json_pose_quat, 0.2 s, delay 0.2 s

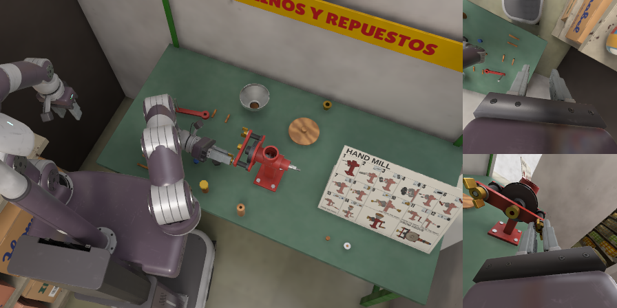R 335 -272 161, -25 -97 0, -71 19 68, 17. L 315 215 383, -1 0 -100, 0 100 0, 42. Base. Camera -230 -439 1515, 39 11 -91, 18 -98 -4
{"right": {"position": [0.335, -0.272, 0.161], "rotation": [0.678, 0.606, -0.364, 0.200], "gripper": 0.017}, "left": {"position": [0.315, 0.215, 0.383], "rotation": [0.005, 0.000, -1.000, -0.001], "gripper": 0.042}, "base": [0.000, 0.000, 0.000]}

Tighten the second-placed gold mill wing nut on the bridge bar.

{"right": {"position": [0.336, -0.272, 0.161], "rotation": [0.651, 0.568, -0.425, 0.269], "gripper": 0.040}}
